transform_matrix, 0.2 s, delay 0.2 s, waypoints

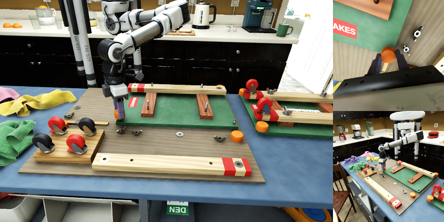R 681 -198 864, 1 0 -100, 100 -9 1, 39. Base. Camera 1288 -400 1263, -70 47 -54, 55 83 2
matrix: 0.087 0.996 0.009 0.681 0.996 -0.087 -0.001 -0.198 -0.001 0.009 -1.000 0.864; gripper: 0.039
base: 0.000 0.000 0.000

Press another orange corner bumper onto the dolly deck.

matrix: 0.086 0.996 -0.002 0.681 0.996 -0.086 0.003 -0.198 0.003 -0.002 -1.000 0.856; gripper: 0.029
